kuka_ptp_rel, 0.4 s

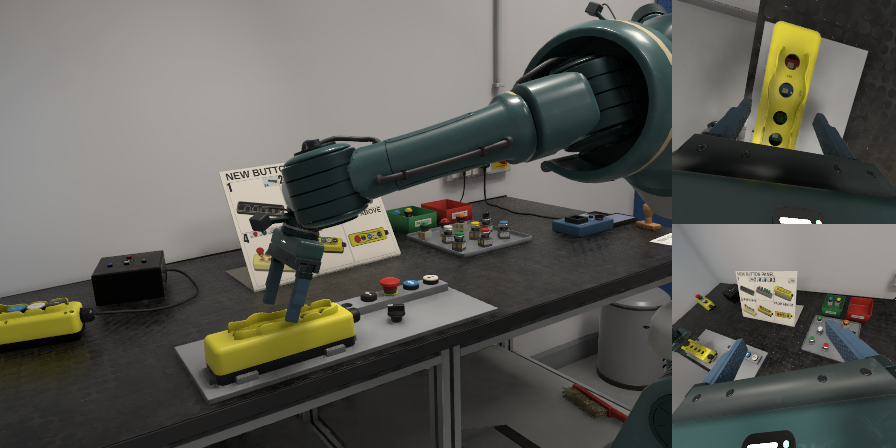R joints 23 73 13 137 -102 70 26, 428 -273 435, 82 35 -44, 39 -92 -1, 110. L joints 66 59 -79 94 -122 91 118, 478 405 102, 6 35 -93, 99 -15 0, 86. Torso joints 439. Base. Camera -307 857 459, 78 -58 -24, -60 -79 -7

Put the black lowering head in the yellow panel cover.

R: PTP_REL {A1 0.27, A2 0.17, A3 -0.21, A4 -0.02, A5 0.09, A6 -0.05, A7 0.11}
L: PTP_REL {A1 2.66, A2 -7.46, A3 2.67, A4 -1.32, A5 5.68, A6 4.14, A7 3.64}
L: GRIP(47.2)
